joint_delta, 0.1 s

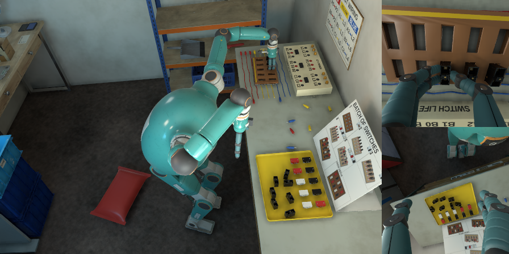R joints 8 139 67 105 -35 104 152, 320 -190 1153, 0 0 -100, 0 100 0, 126, tips 0 -75 146, 12 74 147, -12 74 147. L joints 123 123 -111 82 -75 79 83, 344 676 860, 1 0 -100, -22 98 0, 14, tips 0 16 145, 12 -15 146, -12 -15 146. Torso joints 368. Base. Camera 484 -1022 2188, -28 62 -74, 95 28 -12

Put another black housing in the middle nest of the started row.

L499500499500500499499486t500487495i500510496m500510496 B500500500
